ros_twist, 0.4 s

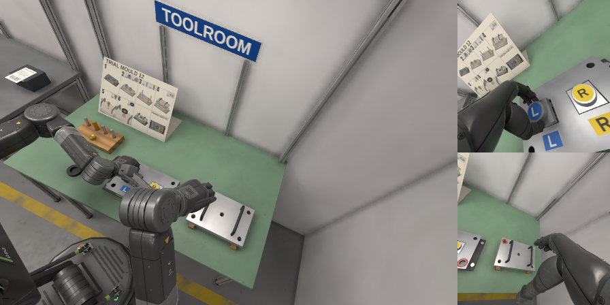R 474 -304 379, 0 0 -100, 100 0 0, 96, tips 15 -12 123, 21 106 124, 4 106 125, -13 107 122, -28 104 102. L 464 34 93, 0 0 -100, -89 -46 0, 36, tips 16 -20 124, 24 -72 126, 6 -71 125, -10 -43 56, -22 -41 51. Base. Camera 325 -451 927, 53 28 -80, 66 -73 19

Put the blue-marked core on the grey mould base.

right_twist: {linear: {x: 0.000, y: 0.000, z: 0.000}, angular: {x: 0.00, y: 0.00, z: 0.00}}
right_gripper: {position: 0.096}
right_thumb: {thumb_x: 0.000, thumb_y: 0.000, thumb_z: 0.000}
right_index: {index_x: 0.000, index_y: 0.000, index_z: 0.000}
right_middle: {middle_x: 0.000, middle_y: 0.000, middle_z: 0.000}
right_ring: {ring_x: 0.000, ring_y: 0.000, ring_z: 0.000}
right_little: {little_x: 0.000, little_y: 0.000, little_z: 0.000}
left_twist: {linear: {x: 0.004, y: 0.000, z: -0.026}, angular: {x: 0.01, y: 0.00, z: 0.00}}
left_gripper: {position: 0.022}
left_thumb: {thumb_x: 0.000, thumb_y: 0.000, thumb_z: 0.000}
left_index: {index_x: 0.000, index_y: 0.000, index_z: 0.000}
left_middle: {middle_x: 0.000, middle_y: 0.000, middle_z: 0.000}
left_ring: {ring_x: 0.000, ring_y: 0.000, ring_z: 0.000}
left_little: {little_x: 0.000, little_y: 0.000, little_z: 0.000}
cmd_vel: {linear: {x: 0.000, y: 0.000}, angular: {z: 0.000}}
